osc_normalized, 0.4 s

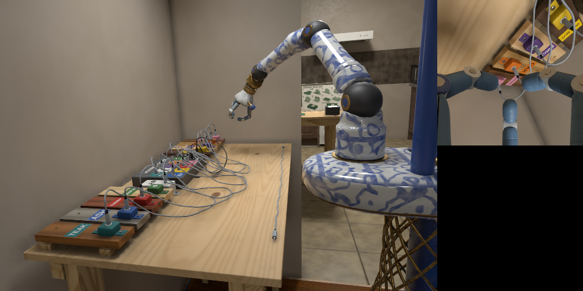R 541 -459 180, 54 -14 -83, 84 16 52, 30, tips 0 -23 133, 20 12 133, -20 11 133. Base. Camera 248 988 395, 25 -94 -23, -97 -24 -6

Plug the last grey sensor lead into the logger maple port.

[-0.297, -0.143, -0.127, -0.289, 0.267, 0.461, 0.58, 0.000, 0.000, 0.000, 0.000, 0.000, 0.000, 0.000, 0.000, 0.000, 0.000, 0.000, 0.000]
